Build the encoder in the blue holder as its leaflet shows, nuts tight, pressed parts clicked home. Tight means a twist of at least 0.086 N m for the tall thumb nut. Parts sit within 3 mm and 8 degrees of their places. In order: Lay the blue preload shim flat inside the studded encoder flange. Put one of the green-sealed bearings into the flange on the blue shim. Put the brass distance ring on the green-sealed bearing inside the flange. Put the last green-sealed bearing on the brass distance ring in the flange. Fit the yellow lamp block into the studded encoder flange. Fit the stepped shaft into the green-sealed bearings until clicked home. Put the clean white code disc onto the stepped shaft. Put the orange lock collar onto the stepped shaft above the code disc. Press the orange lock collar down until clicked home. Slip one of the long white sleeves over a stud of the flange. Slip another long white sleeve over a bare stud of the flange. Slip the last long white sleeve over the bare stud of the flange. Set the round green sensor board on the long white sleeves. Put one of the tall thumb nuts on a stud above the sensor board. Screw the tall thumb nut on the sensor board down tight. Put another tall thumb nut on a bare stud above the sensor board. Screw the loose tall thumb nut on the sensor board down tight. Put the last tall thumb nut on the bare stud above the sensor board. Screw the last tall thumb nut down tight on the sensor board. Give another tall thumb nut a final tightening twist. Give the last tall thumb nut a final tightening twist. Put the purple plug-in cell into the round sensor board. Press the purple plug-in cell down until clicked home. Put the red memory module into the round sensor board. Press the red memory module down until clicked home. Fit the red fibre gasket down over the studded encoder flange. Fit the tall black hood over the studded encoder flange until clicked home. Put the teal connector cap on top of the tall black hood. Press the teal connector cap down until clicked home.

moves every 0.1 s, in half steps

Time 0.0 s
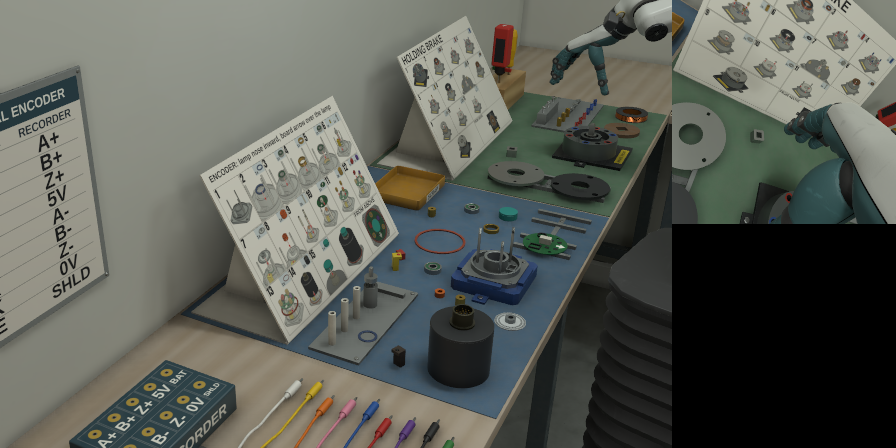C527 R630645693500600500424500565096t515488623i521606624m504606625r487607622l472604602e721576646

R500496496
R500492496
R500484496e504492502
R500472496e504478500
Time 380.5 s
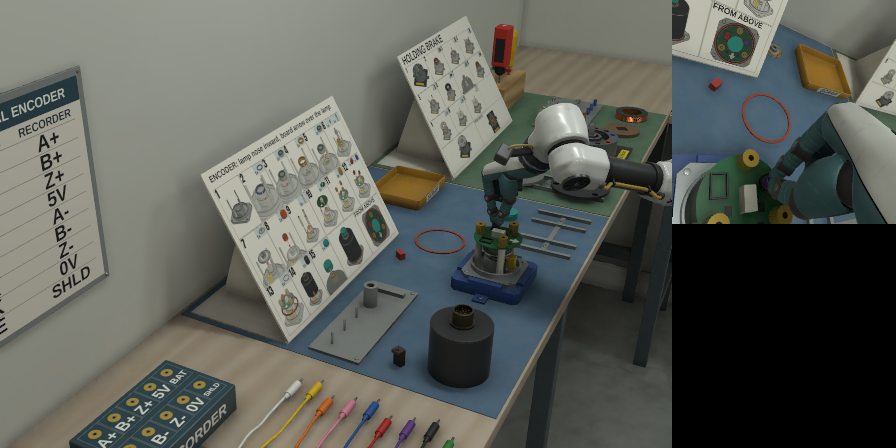C527 R569670583498600500447499585000t515541624i517551626m507544566r490542559l478541553e658646576

R504502500m500501498r500501498
R504492500i503485494
R503480498
R505470497m500500499
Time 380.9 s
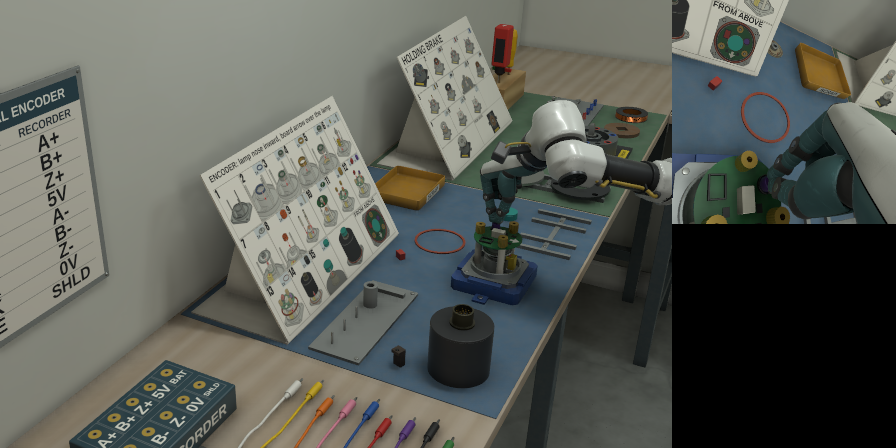C527 R569669584500600500447500585000t515542624i521550626m507545563r490543557l478542551e657646576

R505464497r500500499l500500499
R503468498
R502474499
R502482499
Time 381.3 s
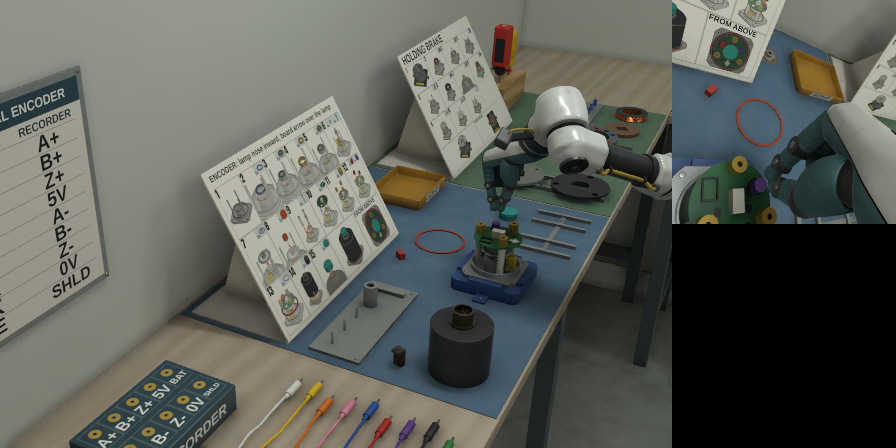C527 R569663583500600500447500585000t515542624i522549625m507545563r490543556l478542551e656645575

hold
hold
Rt501509497i496490496m500501499r499501499l500501499
Rt500502499i495497499m500500499l501501500
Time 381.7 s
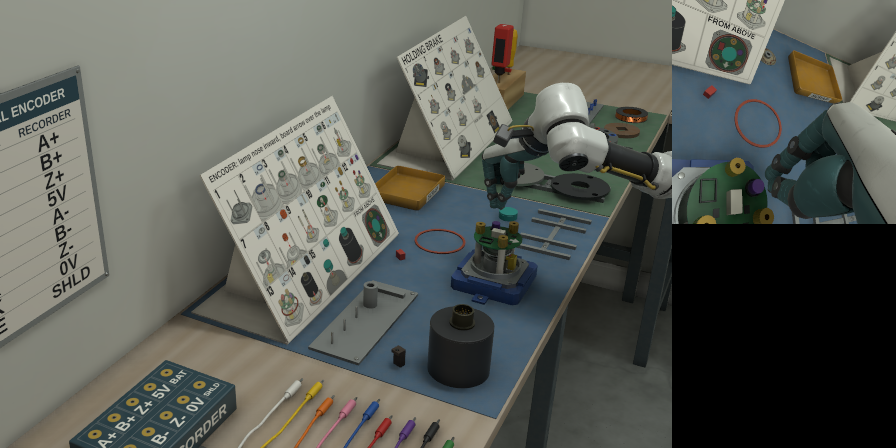C527 R569662584500600500447500585000t515542624i522550625m507545563r490543556l478542551e655645575

Rt500502499i497497499m500500501r500500501l501500501
Rt501498499i500502500m500499504r500500503l500500502
Rt501492500i499511501m500498507r501497505l501499504
Rt500487500i498516500m500499506r500499506l501498507
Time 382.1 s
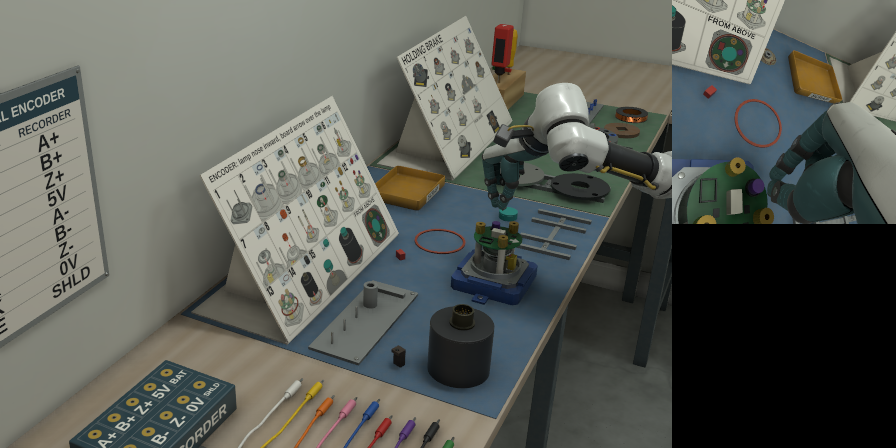C527 R569662583500600500447500585000t514539624i518552626m507545565r490543557l478542552e655645575

Rm500500506r500499504l501498504
Rt500493500m500500506r500500502
Rt501498500i499503500m500499504r500500502l500500502
Rm499500502r500500502
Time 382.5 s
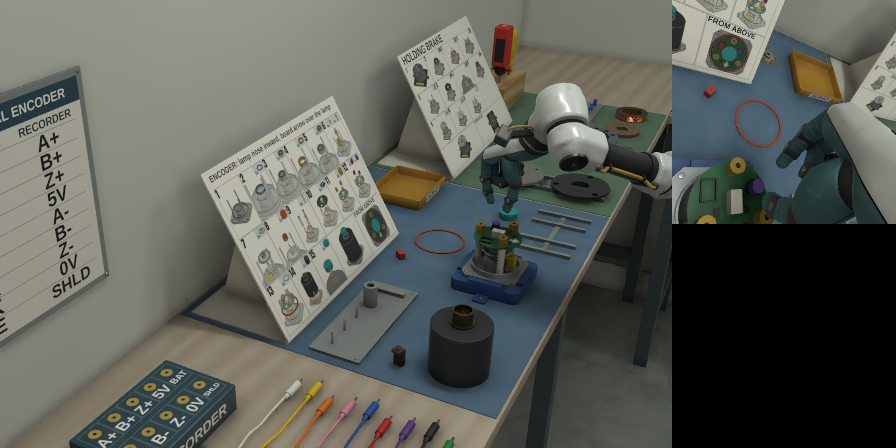C527 R569662583500600500447500585013t514527624i516567626m507544573r490541562l479540557e655645575

Rr500500502l500500502
Rr500500502
Rl500499501
Rr500499501
Rr500499501
hold
B503501497
